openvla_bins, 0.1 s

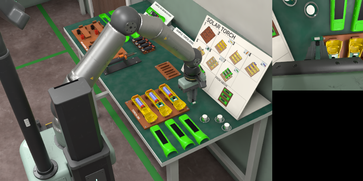R 243 35 1662, 9 75 66, -89 36 -29, 11. Camera 1206, -9 -75 -66

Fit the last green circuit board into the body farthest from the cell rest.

111 129 127 128 128 128 20
